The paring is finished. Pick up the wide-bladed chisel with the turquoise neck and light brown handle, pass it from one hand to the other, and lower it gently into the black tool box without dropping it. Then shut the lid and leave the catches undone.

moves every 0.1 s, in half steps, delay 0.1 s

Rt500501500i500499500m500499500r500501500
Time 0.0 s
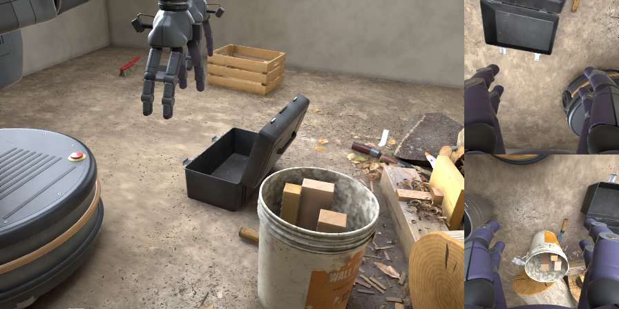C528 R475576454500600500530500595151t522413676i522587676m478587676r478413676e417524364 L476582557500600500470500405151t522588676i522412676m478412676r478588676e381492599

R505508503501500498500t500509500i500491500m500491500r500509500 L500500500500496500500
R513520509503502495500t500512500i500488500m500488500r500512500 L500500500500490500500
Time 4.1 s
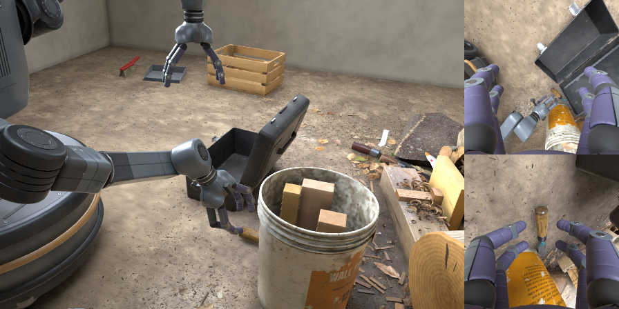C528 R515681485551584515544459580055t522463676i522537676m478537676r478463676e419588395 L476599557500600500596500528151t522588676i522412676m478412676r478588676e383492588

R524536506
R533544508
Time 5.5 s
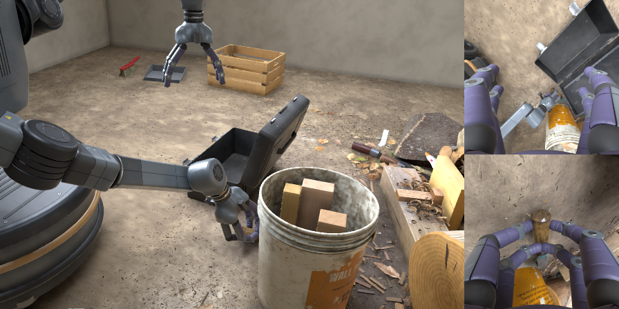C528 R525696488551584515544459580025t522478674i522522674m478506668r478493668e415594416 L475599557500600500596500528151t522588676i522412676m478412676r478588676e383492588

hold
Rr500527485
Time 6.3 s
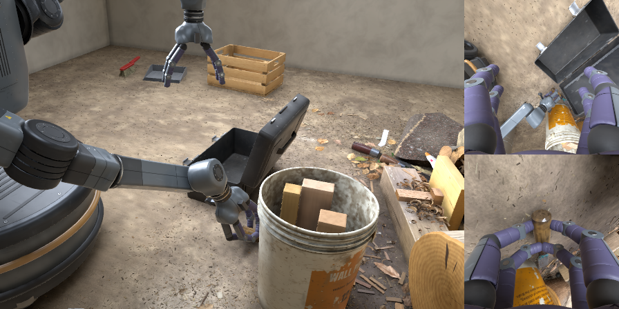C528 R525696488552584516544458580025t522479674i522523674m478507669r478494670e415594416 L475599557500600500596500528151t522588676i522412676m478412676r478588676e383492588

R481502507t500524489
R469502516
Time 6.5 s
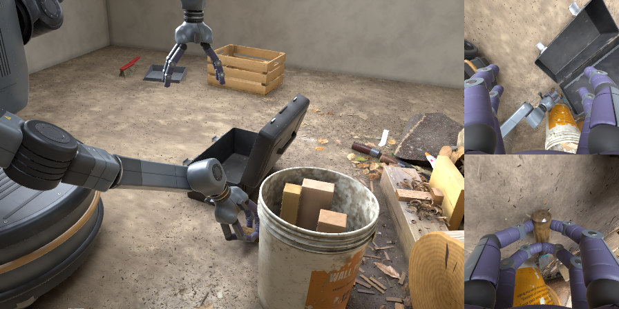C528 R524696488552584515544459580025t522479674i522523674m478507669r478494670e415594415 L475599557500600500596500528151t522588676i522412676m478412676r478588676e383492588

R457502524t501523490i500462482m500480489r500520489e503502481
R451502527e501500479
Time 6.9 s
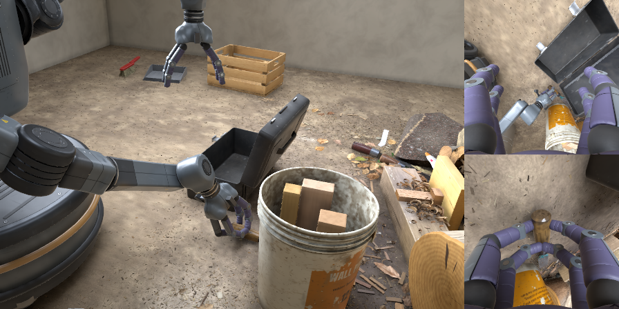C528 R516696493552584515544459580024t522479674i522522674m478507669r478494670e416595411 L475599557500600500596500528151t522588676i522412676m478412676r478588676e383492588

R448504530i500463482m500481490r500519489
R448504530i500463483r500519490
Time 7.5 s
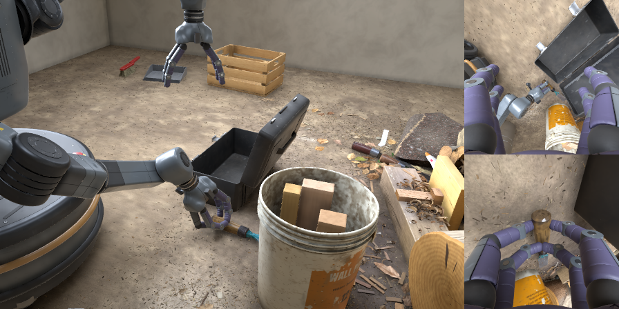C528 R500696501552584515544459580024t522479674i522522675m478507669r478493670e414597407 L475599557500600500596500528151t522588676i522412676m478412676r478588676e383492588

R447504528
R449504528
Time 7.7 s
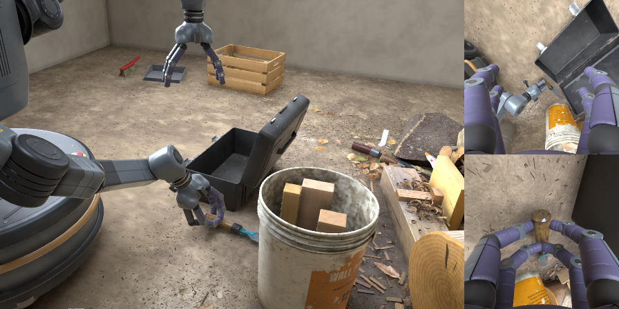C528 R495696504552584515544459580025t522479674i522522675m478507670r478493670e413598407 L475599557500600500596500528151t522588676i522412676m478412676r478588676e383492588

R453504527i500465484m500483491r500517491
R462504520
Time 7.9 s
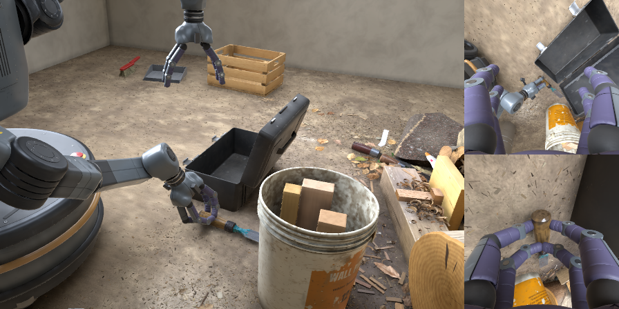C528 R490696507552584515544459580025t522479674i522522675m478507670r478493670e412599407 L475599557500600500596500528151t522588676i522412676m478412676r478588676e383492588

R473504515t500521491i500466484r500516491
R486504508m500484492r500516492
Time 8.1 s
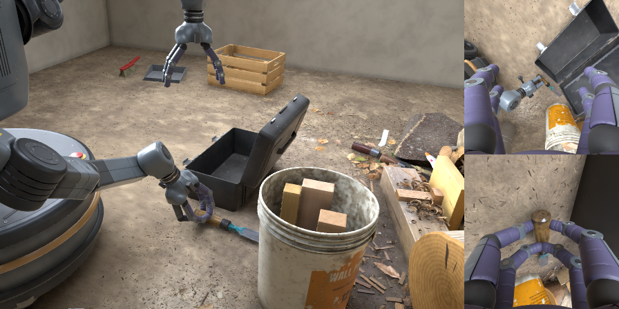C528 R487696509552584515544459580025t522479674i522522675m478507670r478493670e412600407 L475599557500600500596500528151t522588676i522412676m478412676r478588676e383492588

R491504504t500520492i500466485
hold
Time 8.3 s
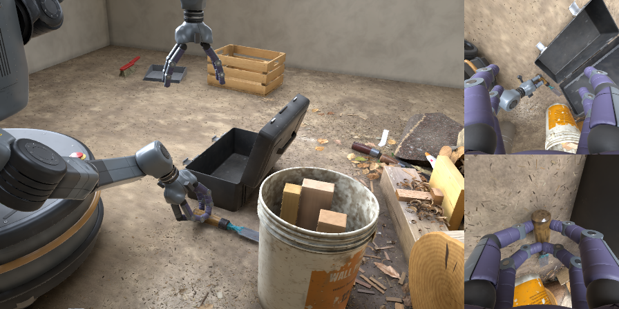C528 R486696509552584515544459580025t522479674i522522675m478507670r478493670e411601407 L475599557500600500596500528151t522588676i522412676m478412676r478588676e383492588

hold
Rt500515494i500474489m500488494r500512494
Rt500505498i500491497m500496498r500504498
Rt500499500i500501500m500501500r500499500
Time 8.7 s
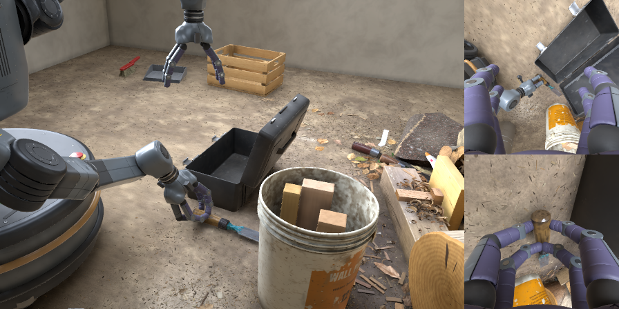C528 R486696509552584515544459580025t521478675i522522675m478507670r478493670e411601407 L475599557500600500596500528151t522588676i522412676m478412676r478588676e383492588

Rt500498500i500502500m500502500r500498500
Rt500497500i500502500m500503500r500497500
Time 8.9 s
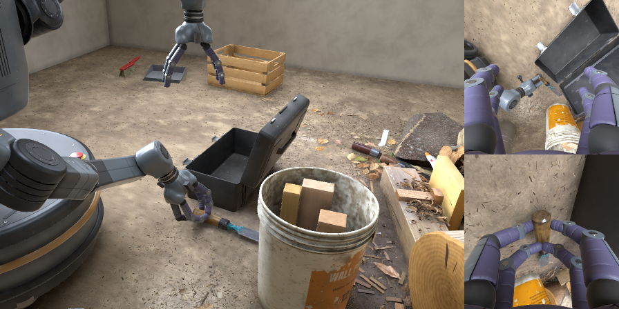C528 R486696509551584515544459580028t521477675i522525675m478509670r478492671e411601407 L475599557500600500596500528151t522588676i522412676m478412676r478588676e383492588

Rt500496500i500503500m500503500r500496500
Rt500487501i500512500m500523504r500480503
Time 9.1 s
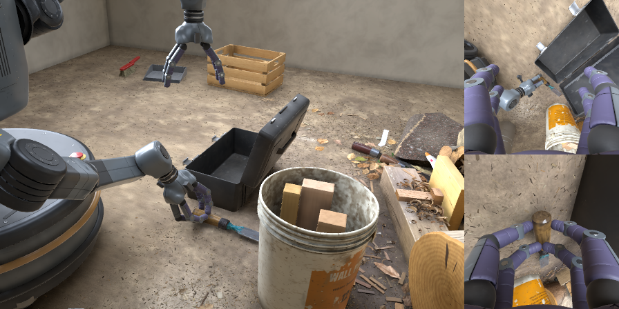C528 R485696509551584515544459580032t521475675i522526675m478510670r478490670e411601407 L475599557500600500596500528151t522588676i522412676m478412676r478588676e383492588

Rt501488501i500514500m500531505r500476504
R500500500i500508500m500527505r500479504
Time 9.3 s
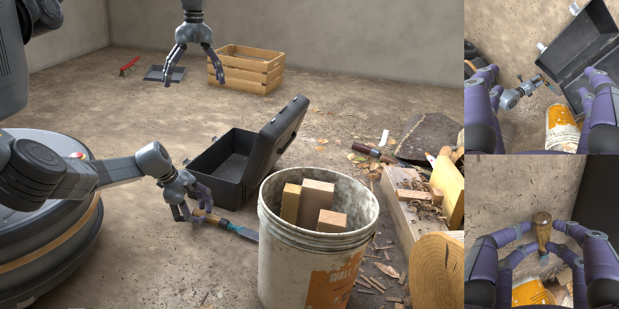C528 R485696510551584515544459580042t521471674i522532675m478521672r478480672e411601407 L475599557500600500596500528151t522588676i522412676m478412676r478588676e383492588

Rt501491501m500511502
Rt501491502m500501501r500494501
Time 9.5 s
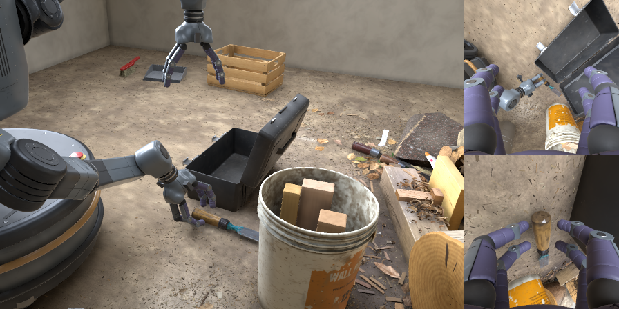C528 R485696510551584515544459580050t522468674i522538675m478539675r478467675e411601407 L475599557500600500596500528151t522588676i522412676m478412676r478588676e383492588

Rt500490502r500497501
Rt500489502
Rt500489502
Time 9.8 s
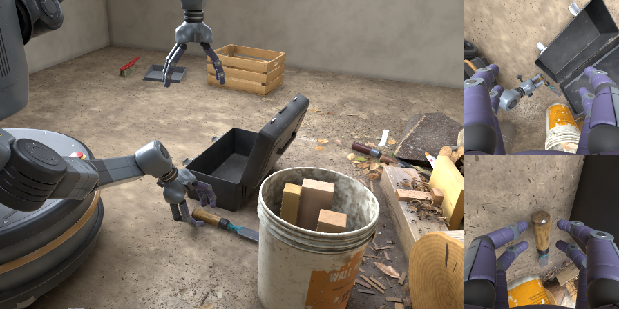C528 R485696510551584516544459580052t522466675i522538675m478538676r478463676e411601407 L475599557500600500596500528151t522588676i522412676m478412676r478588676e383492588

R499504496t500488502
R499504496t500488502
R499504496t500488502
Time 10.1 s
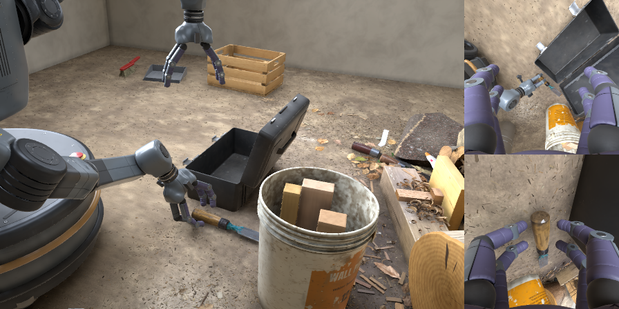C528 R485696510551584516544459580054t522465675i522538675m478538676r478462676e411601407 L475599557500600500596500528151t522588676i522412676m478412676r478588676e383492588

Rt501488502
R499504494
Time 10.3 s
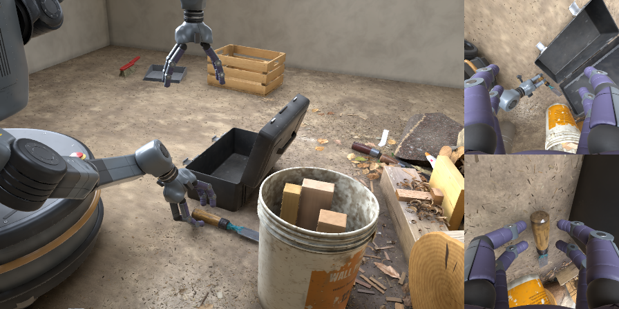C528 R485695510551584516544459580055t522464675i522538675m478538676r478462676e412601407 L475599557500600500596500528151t522588676i522412676m478412676r478588676e383492588

R494498493t501488502
R490492492t500489502e507492488
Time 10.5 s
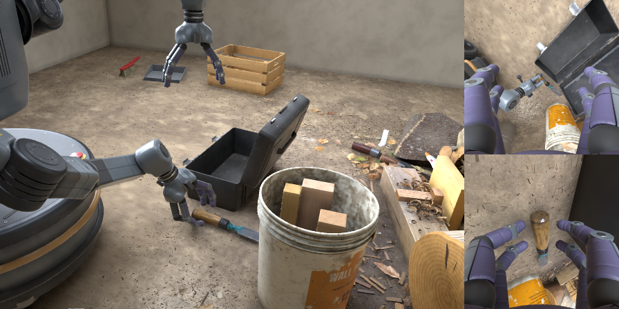C528 R485695510551584516544459580057t522462676i522538675m478538676r478462676e412601407 L475599557500600500596500528151t522588676i522412676m478412676r478588676e383492588

R491484490
R497478486499498502500t500497501
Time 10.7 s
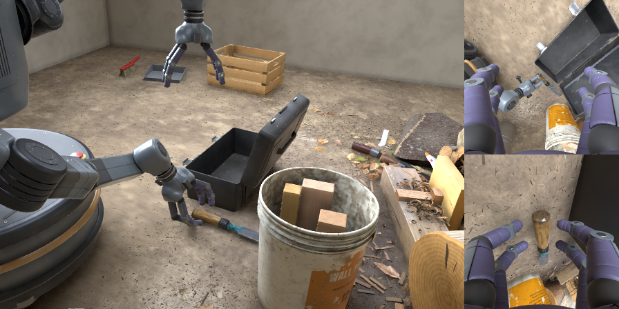C528 R484694509551585515544459580064t523454677i522538675m478538676r478462676e412600406 L475599557500600500596500528151t522588676i522412676m478412676r478588676e383492588

R512472482501496510500t500506499
R527472477503494520500t500509498
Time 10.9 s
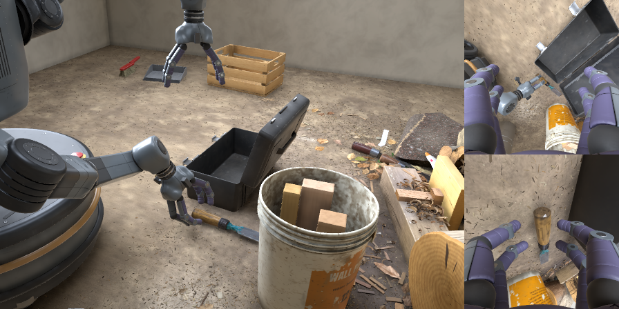C528 R484691508549585516544460580066t523453678i522538675m478538676r478462676e413599403 L476599557500600500596500528151t522588676i522412676m478412676r478588676e383493588

R539478474505490526500t500508498
R543482474506488530500
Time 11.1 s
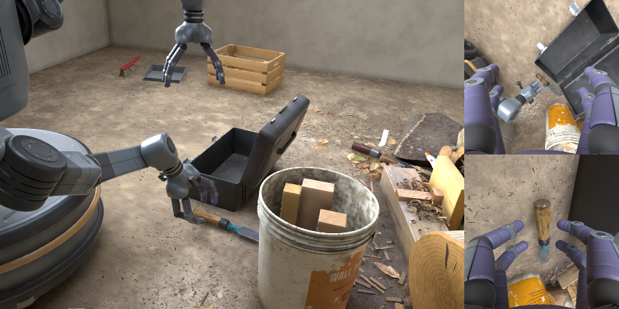C528 R487689505542589518545462581059t522460676i522538675m478538676r478462676e415596401 L476599557500600500596500528151t522588676i522412676m478412676r478588676e383493588

R543484474505490528500
R538484478504492524500
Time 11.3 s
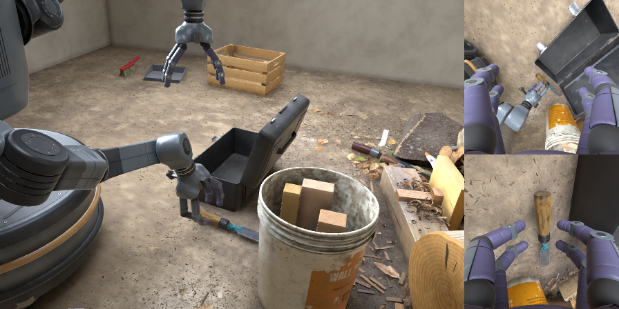C528 R492687502531593522545465582057t522462676i522538675m478538676r478462676e417592400 L476599557500600500596500528151t522588676i522412676m478412676r478588676e383492588

R525488485503494518500e512478513
R516492492503496512500
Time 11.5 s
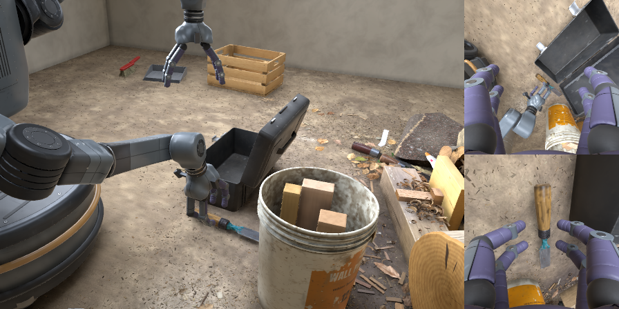C528 R495686500523594524546468583057t522462676i522538675m478538676r478462676e418590401 L476599557500600500596500528151t522588676i522412676m478412676r478588676e383492588

hold
R501500498
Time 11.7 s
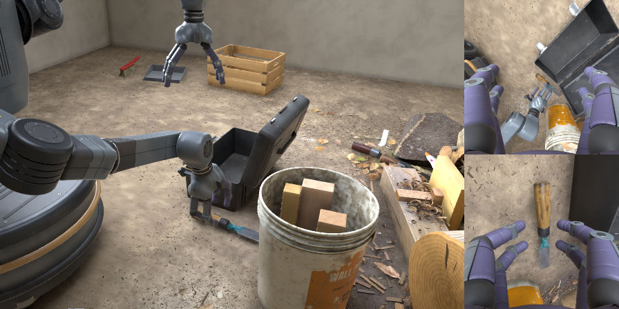C528 R496685499519595525546469583057t522462676i522538675m478538676r478462676e419588402 L476599557500600500596500528151t522588676i522412676m478412676r478588676e383492588

hold
hold
R505508505500498500500
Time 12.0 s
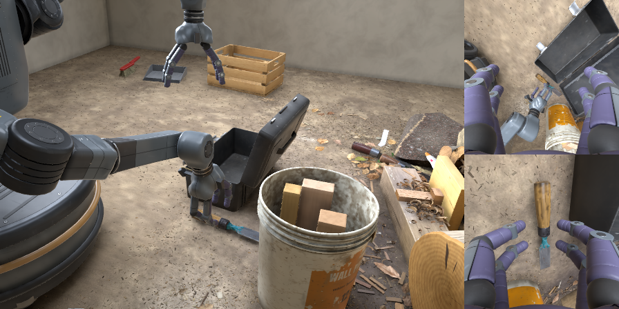C528 R496685499519595525546469583057t522462676i522538675m478538676r478462676e419588402 L475599557500600500596500528151t522588676i522412676m478412676r478588676e383492588

R509518510
R510530514500496500500
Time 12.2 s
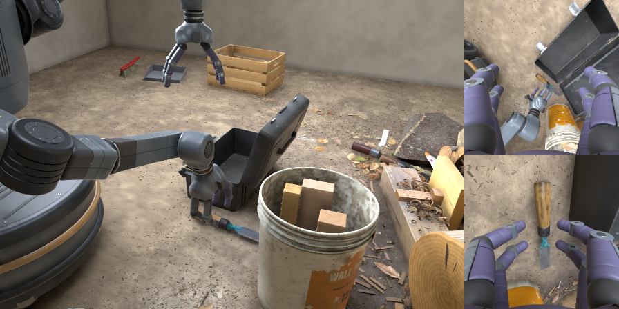C528 R497686499519595525545469583057t522462676i522538675m478538676r478462676e419588403 L475599557500600500596500528151t522588676i522412676m478412676r478588676e383492588

R512540513
R512540513500498498500
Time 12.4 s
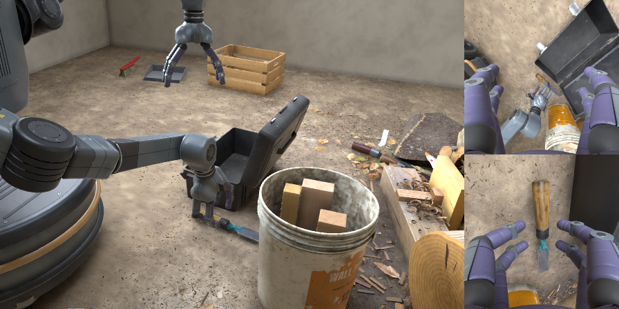C528 R498689501518595525544469584057t522462676i522538675m478538676r478462676e419589407 L476599557500600500596500528151t522588676i522412676m478412676r478588676e383492588

R509536512t500503500i500496500m500496500r500504500
R506528509t500504500r500505500
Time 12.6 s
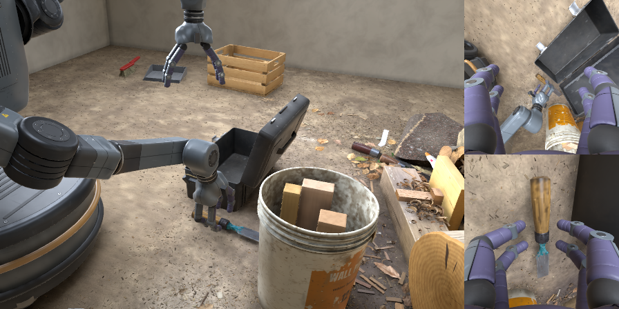C528 R499693503518595526544469585057t522462676i522538675m478538676r478462676e417591412 L476599557500600500596500528151t522588676i522412676m478412676r478588676e383492588

R503520505500500500500t500504500i500496500m500496500
R503510503t500503500i500495500m500495500r500506499
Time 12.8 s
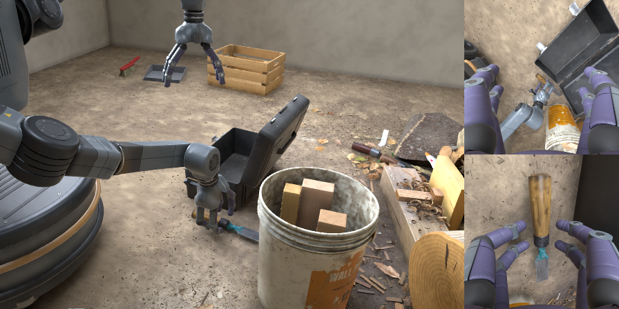C528 R500697504518595525543469585051t522464676i522535676m478535676r478465676e416593416 L476599557500600500596500528151t522588676i522412676m478412676r478588676e383492588

Rt500510498i500485497m500484497r500516496
Rt500503499i500496499m500496499r500505499
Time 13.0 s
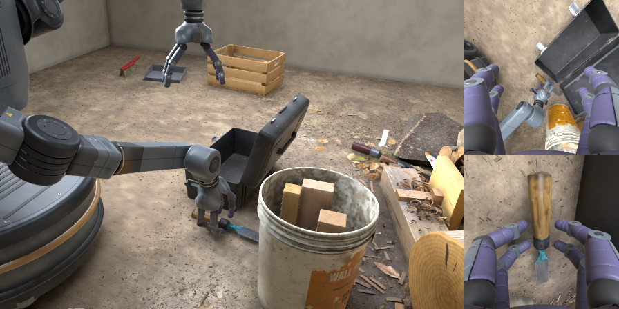C528 R500698504518595525543469585047t522467676i522533675m478533676r478468676e416593418 L476599557500600500596500528151t522588676i522412676m478412676r478588676e383492588

Rt500501501i500499501m500499501r500500501
Rt500501502i500499502m500499502r500500502
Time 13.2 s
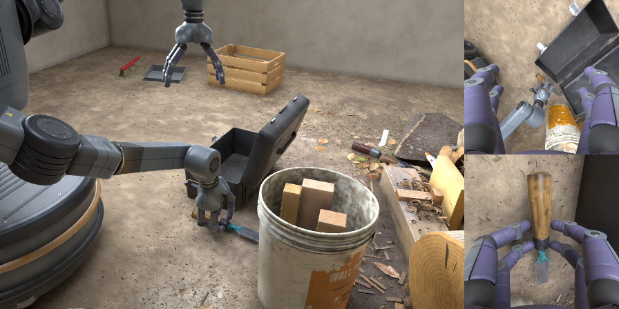C528 R500698504518595525543469585034t522472674i522525674m478524674r478476674e416593418 L476599557500600500596500528151t522588676i522412676m478412676r478588676e383492588

R500500500i500498501m500498501
Rt500505500i500496500m500495500r500504500
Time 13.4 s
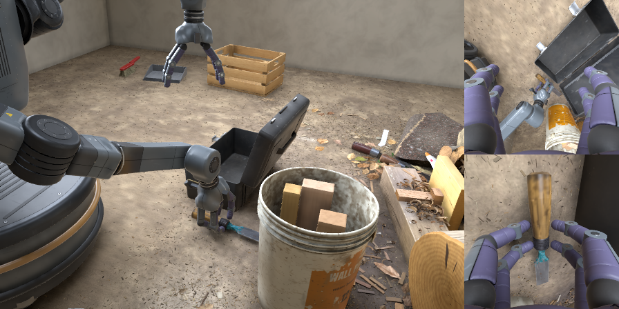C528 R500698504518595525543469585037t522471676i522527676m478527676r478474675e416593418 L476599557500600500596500528151t522588676i522412676m478412676r478588676e383492588

Rt500506500i500495500m500495500r500504500
R500500500t500502500m500495500r500504500
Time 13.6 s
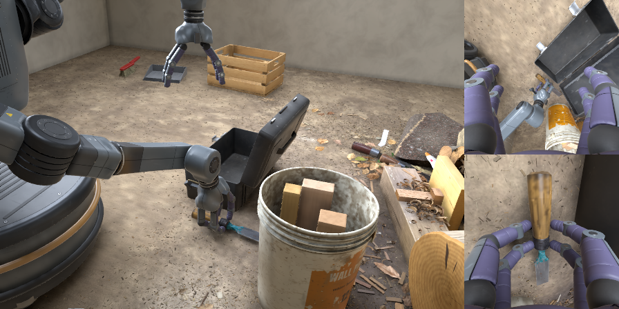C528 R500698504518595525543469585032t522473676i522525676m478524676r478476676e416593418 L476599557500600500596500528151t522588676i522412676m478412676r478588676e383492588

Rt500500499i500501500m500495500r500499500
Rt500513495i500483494m500483494r500517494
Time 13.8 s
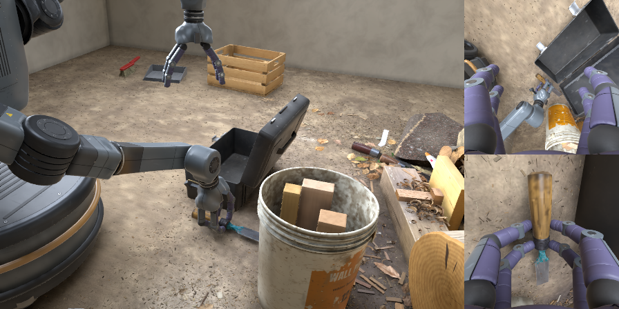C528 R500698504518595525543469585030t523475677i522524676m478522676r478477676e416593418 L476599557500600500596500528151t522588676i522412676m478412676r478588676e383492588

Rt500527489i500466484m500467484r500534484
Rt500535483i500454474m500456473r500547473
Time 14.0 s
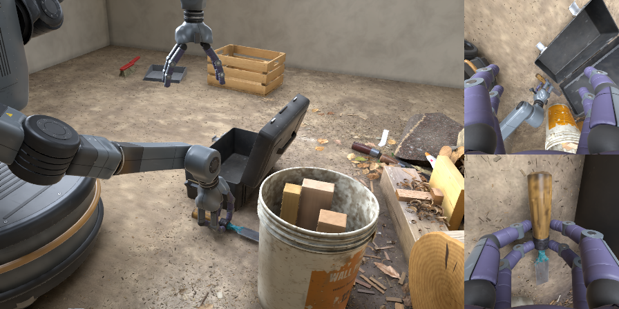C528 R500698504518595525543469585029t523475676i522523676m478520676r478477676e416593418 L476599557500600500596500528151t522588676i522412676m478412676r478588676e383492588

Rm500456473r500545474
R500502500i500454474
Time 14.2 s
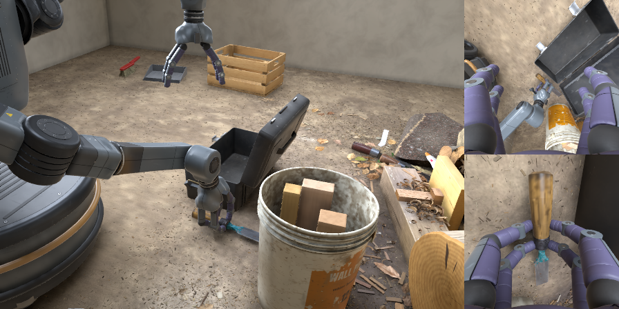C528 R500698504518595525543469585025t523478675i522522675m478519675r478480675e416593418 L476599557500600500596500528151t522588676i522412676m478412676r478588676e383492588

hold
R498504500t499532484
hold
R500506498
R500506498
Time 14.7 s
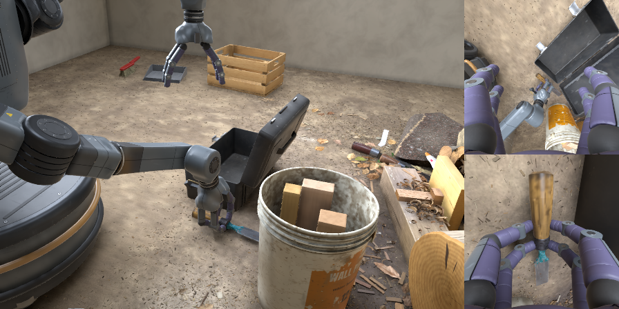C528 R500698504518595526543469585025t522478675i522522675m478520675r478480675e416593418 L475599557500600500596500528151t522588676i522412676m478412676r478588676e383492588

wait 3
R499490496 L499500496495496503500t500492500i500509500m500509500r500491500
R497470497e514484474 L496502491491494506500t500488500i500512500m500512500r500488500
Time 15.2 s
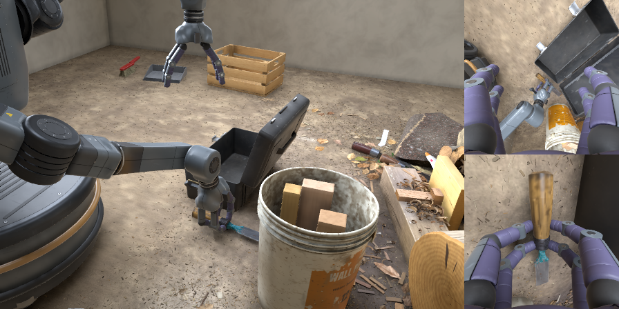C528 R500698504518595526543469585025t522478675i522522675m478520675r478480675e416593419 L475599557500600500596500528151t522588676i522412676m478412676r478588676e383492588

R494436500e521472453 L492502486487490512500t500489500i500511500m500511500r500489500
R487412499504498499500e520468435 L489502482479486516500t500492500i500511500m500511500r500489500
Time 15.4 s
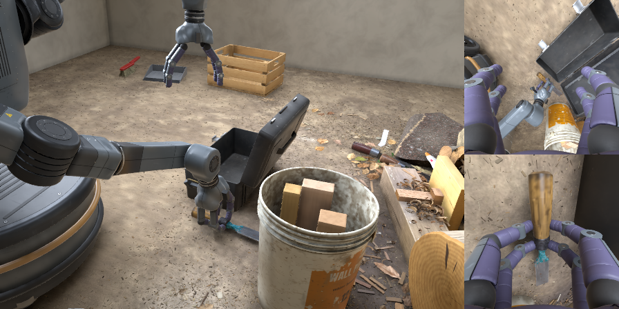C528 R500696504518595525543469585025t522478675i522522675m478519675r478480675e417592416 L475600556497600497595504530140t522580676i522421676m478421676r478579676e383493589

R481402497514496497500e512472410 L488504478476482519500t500495500i500511500m500511500r500489500
R473400492523494494500e504480394 L486504477476482521500t500495500i500511500m500511500r500489500
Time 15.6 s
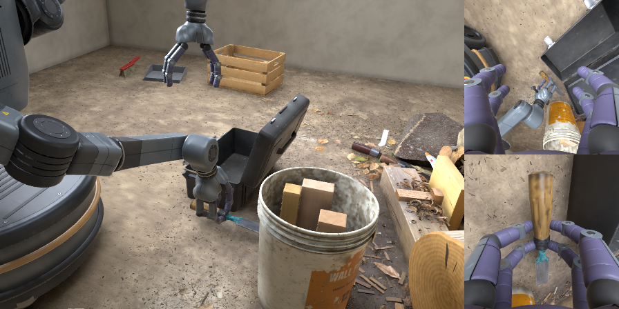C528 R498687504519595526543468585025t522478675i522522675m478519675r478480675e419589409 L474600554492599489593512535128t522574676i522427676m478427676r478573676e384496590

R469408492531492492500e488490388 L486504477476482521500t500494500i500511500m500511500r500489500
R467414492535490491500e476500392 L486506477476482519500t500493500i500511500m500511500r500489500
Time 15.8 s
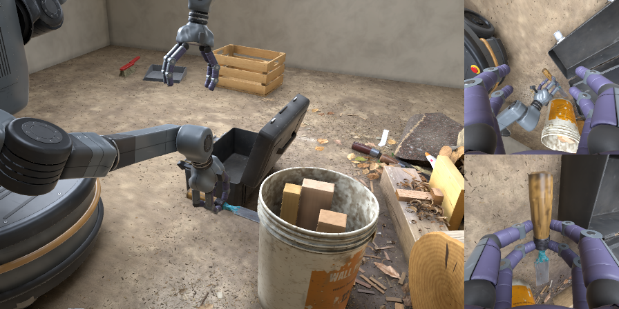C528 R495676503520592534540460583025t522478675i522522675m478519675r478480675e419586397 L472600551485597479589522540117t522571676i522434676m478434676r478566676e386498592

R463420491537488491500e468504401 L486506477476482519500t500492500i500511500m500511500r500489500
R461422492537488491500e462506409 L486506477474482521500t500491500i500511500m500511500r500489500
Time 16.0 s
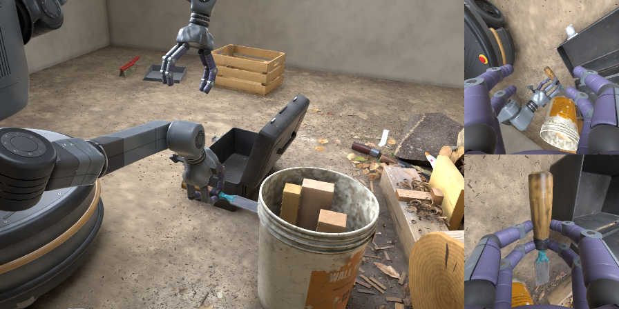C528 R492667503522586546536449578025t522478675i522522675m478519675r478480675e417586385 L470601548480593469584532543106t522566676i522441676m478441676r478559676e387501593

R459424492537490491500e456508418 L486506477474482521500t500491500i500512500m500512500r500488500
R458426490537490491500e454508425 L485508475476482519500t500491500i500512500m500512500r500488500
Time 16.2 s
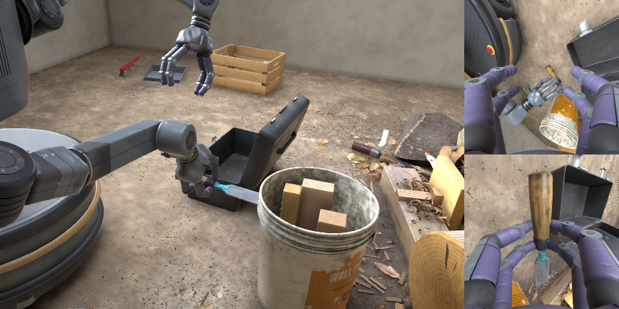C528 R487659502523578558530438572025t522478675i522522675m478519675r478480675e413587375 L469601545475588459578543545094t522561676i522447676m478447676r478553676e388504595

R458424490537490491500e455504431 L483506475476482519500t500491500i500505500m500505500r500495500
R457426493537490491500e457502439 L484506477474482521500t500491500i500505500m500505500r500495500
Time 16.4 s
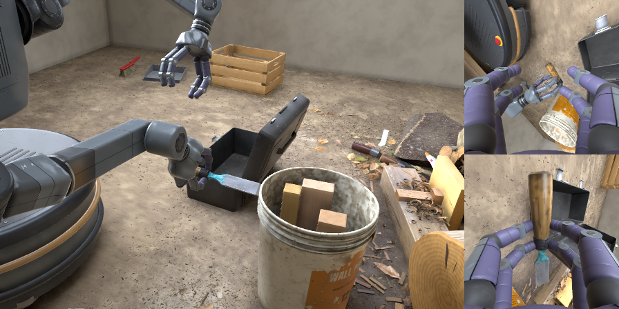C528 R483650502524569569526427564025t522478675i522522675m478519675r478480675e408588367 L467602542472582449571553546081t522555676i522455676m478455676r478545676e389506596

R457426493537490491500 L484508477474482521500t500489500
R456426491537490491500 L484508477476482519500t500497499i500507499m500507499r500493499
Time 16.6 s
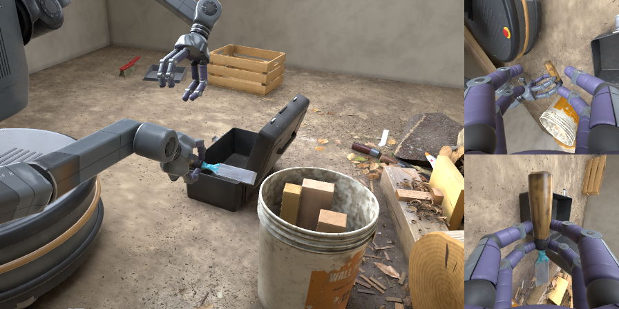C528 R478642501523558578521419554025t522478675i522522675m478519675r478480675e403588360 L465602539470574440564563545073t522549676i522457676m478457676r478543676e389509598

R457428493536488489500 L483506475476482519500t500486498i500523495m500523495r500477495
R455428493536488489500 L485506475476482521500t500497499i500503499m500503499r500497499
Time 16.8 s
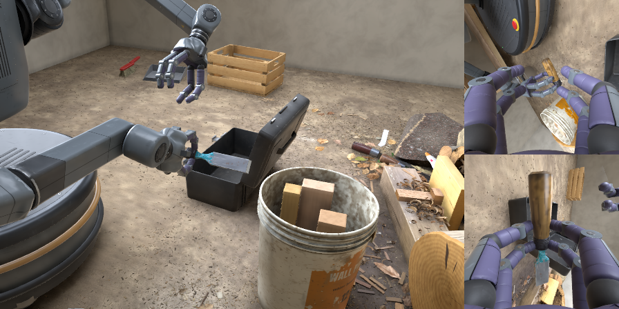C528 R473634500522546586516411544025t522478675i522522675m478519675r478480675e398588354 L463603536469566431556571543064t522544676i522460676m478460676r478540676e390511599

R455428493537490491500 L483508475476484521500t500498500i500494501m500494501r500506501
R455428495537490491500 L483508475474482519500
